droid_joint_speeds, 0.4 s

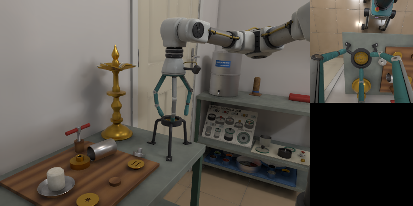R joints 68 53 -71 128 77 -98 8, 473 -193 130, 0 0 -100, 44 90 0, 80, tips 0 -63 200, 33 19 200, -33 19 200. Torso joints 350. Camera 78 528 400, 52 -81 -27, -84 -55 2

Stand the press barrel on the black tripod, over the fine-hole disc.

[0.09, -0.09, 0.10, -0.05, 0.10, -0.04, 0.29, 0.55, 0.000, 0.000, 0.000, 0.000, 0.000, 0.000, 0.000, 0.000, 0.000, 0.000]
